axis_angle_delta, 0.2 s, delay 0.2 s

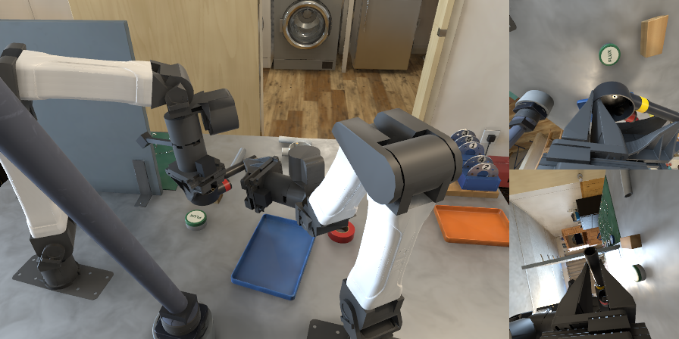R 347 -15 953, 36 92 -14, -3 -14 -99, 19. L 226 75 946, -3 -13 -99, 88 -47 4, 4. Camera -320 -231 1445, 78 24 -58, 28 -96 -3

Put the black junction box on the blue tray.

right position: -0.7 0.4 -0.1; rotation: 0.36 0.74 0.57 0.7; gripper: 0.9
left position: 0.1 -0.3 0.0; rotation: -0.66 -0.36 -0.66 0.3; gripper: 0.0
